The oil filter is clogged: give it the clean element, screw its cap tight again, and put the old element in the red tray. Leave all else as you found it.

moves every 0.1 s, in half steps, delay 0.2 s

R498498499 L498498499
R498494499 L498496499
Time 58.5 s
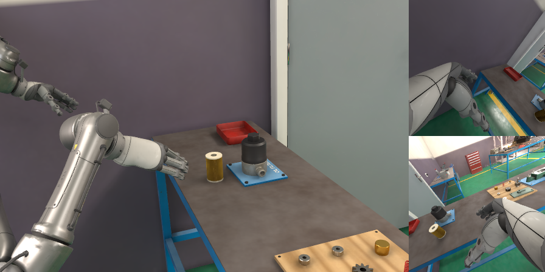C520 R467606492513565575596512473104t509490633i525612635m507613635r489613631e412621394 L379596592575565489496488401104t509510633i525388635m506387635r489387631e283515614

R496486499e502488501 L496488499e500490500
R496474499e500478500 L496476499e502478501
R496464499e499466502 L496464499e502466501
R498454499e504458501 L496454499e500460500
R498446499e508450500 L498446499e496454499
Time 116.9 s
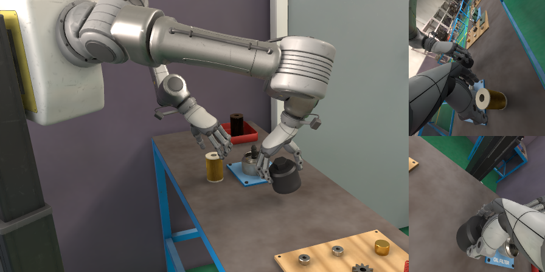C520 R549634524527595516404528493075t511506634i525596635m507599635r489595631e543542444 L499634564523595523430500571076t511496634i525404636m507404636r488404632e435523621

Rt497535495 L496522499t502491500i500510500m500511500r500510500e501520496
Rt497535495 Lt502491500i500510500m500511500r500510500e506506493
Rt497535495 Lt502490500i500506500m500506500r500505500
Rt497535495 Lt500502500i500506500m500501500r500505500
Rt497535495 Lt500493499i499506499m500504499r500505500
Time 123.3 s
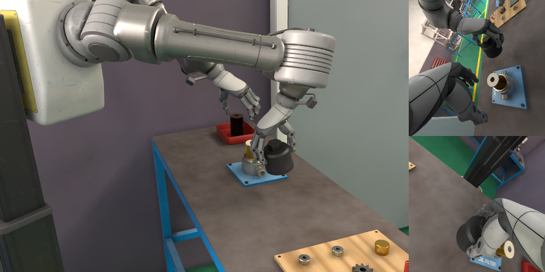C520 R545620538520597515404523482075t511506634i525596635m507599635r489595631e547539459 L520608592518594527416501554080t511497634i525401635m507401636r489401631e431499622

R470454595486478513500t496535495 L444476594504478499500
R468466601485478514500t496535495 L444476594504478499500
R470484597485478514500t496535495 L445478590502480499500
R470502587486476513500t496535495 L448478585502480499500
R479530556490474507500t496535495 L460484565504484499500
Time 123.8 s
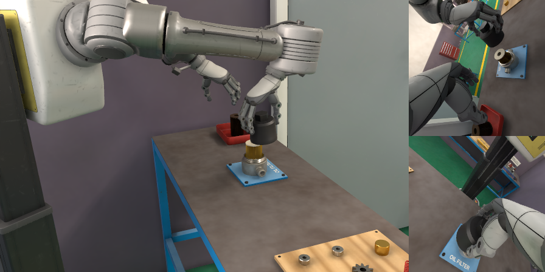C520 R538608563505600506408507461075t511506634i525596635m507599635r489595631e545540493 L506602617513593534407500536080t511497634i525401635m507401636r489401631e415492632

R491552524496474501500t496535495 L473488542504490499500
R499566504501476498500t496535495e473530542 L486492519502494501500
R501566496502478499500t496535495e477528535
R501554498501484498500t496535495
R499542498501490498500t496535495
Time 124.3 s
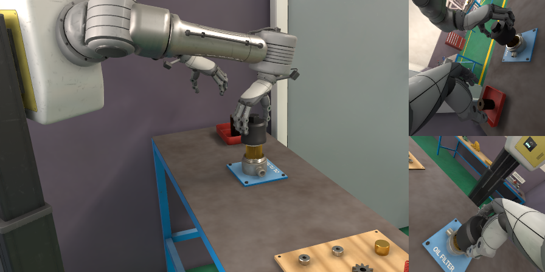C520 R534620573500600500419500441075t511506634i525596635m507599635r489595631e537547510 L498599631510593536403501526080t511497634i525401635m507401636r489401631e408490634

R499530498t496535495
R499520498t496535495
R498512499t496535495
R497510497t496535495
R498508499t496534495
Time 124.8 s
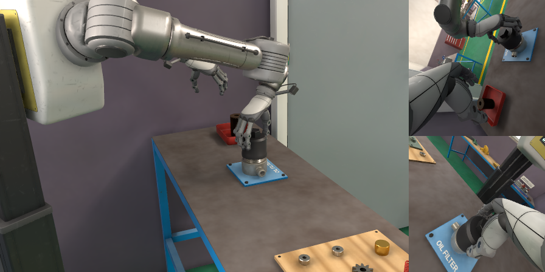C520 R535629573500600500423500436075t511506634i525596635m507599635r489595631e535552512 L498599631510592537403500526080t511497634i525401635m507401636r489401631e408489634

Rt496533495i498480499
Rt496533495
Rt496533495
Rt495532495m500488499
Rt495532495r501494500
Rt495532495
Rt495532495 L500500500
Rt495532495
Rt496532495
Rt496532495
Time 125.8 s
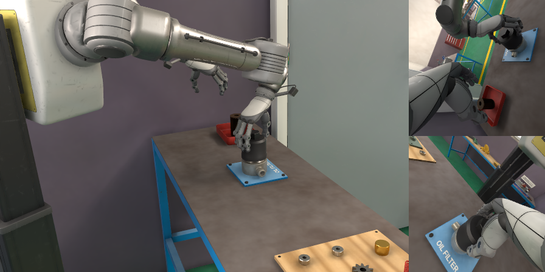C520 R535630573501600500423501436074t512508634i525597635m508601635r490596631e535552512 L498599630510592537404500526080t511497634i525401635m507401636r489401631e409490634

Rt496532495
R499502502500504500500t496532495
R500502500500512500500t496532495
R498502499500524500500t496532495
R498502499500540500500t496532496
R496504499499562502500t496532496
R495504496500588500500t496532496m499488500e523510436
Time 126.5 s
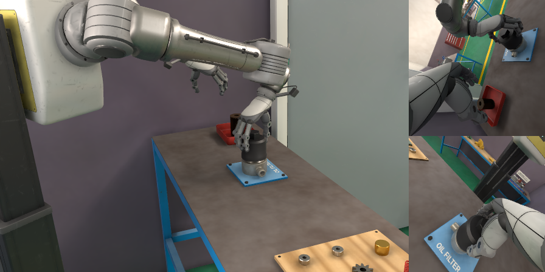C520 R534630572501600500414501449075t512508634i526597635m508601635r490596631e536553509 L498599631510592537404500526080t511497634i525401635m507401636r489401631e409490634

R493504496502606501500t496532495
R492504498502614501500t496533495
R494504500501616502500t496533495e519506391 L500498500
R494504500502616501500t496533495
R495504503502614501500t496533495
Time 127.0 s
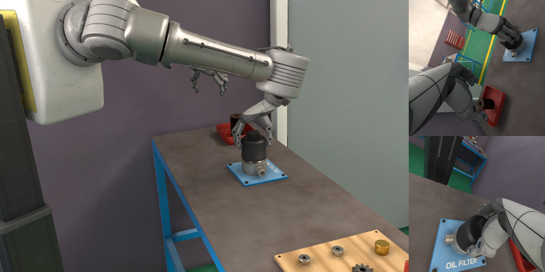C520 R533630572501600499407501538075t512508634i526597635m508600635r490596631e543554484 L498599630510592537404500526080t511497634i525401635m507401636r489401631e409490634

R495506503502606501500t496533495e496518420
R492506506502602501500t496533495e469572427
R492504506502606501500t496533495e443618438
R494504507504612501500t496534495i497482499e426634460
R496504507502614499500t497535495m500490499e417630491
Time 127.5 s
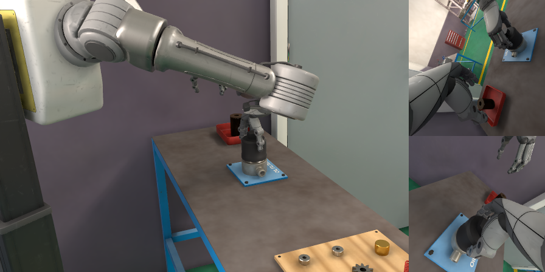C520 R531630573500600498479502598075t511506634i525596635m507599635r490595631e538566462 L499599631510592537404500526080t511497634i525401635m507401636r489401631e409490634

R498504508502616499500t497535495e414620525
R500504508502616499500t497535495
R500504506501616498500t497534496m500491500
R502504507501614498500t497535496
R503504505501610498500t497535495e424550603
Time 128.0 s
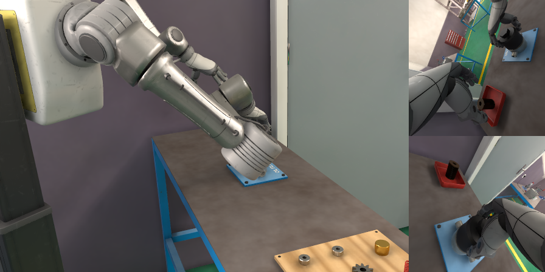C520 R531630575499600500574501567075t511506634i525596635m507599635r490595631e517595470 L499599631510592537403500526080t511497634i525401635m507401636r489401631e409490634

R501502504501592498500t497535495
R501504502499568498500t497535495
R499502502499536498500t497535495
Rt497535495
R498502499501502498500t497535495m500490499
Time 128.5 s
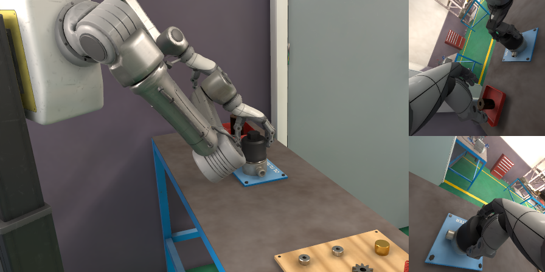C520 R532630575500600500600500503075t511506634i525596635m507599635r489595631e503603489 L499599631510592537404500526080t511497634i525401635m507401636r489401631e409490634

Rt497535495
Rt497526498i498487500m500493500r501496500
R500504500501498498500t499509500i499496500m500498500r500499500
R502504499501494498500t500499500i500501500m500501500r500501500
hold
Ri500501500m500501500r500501500
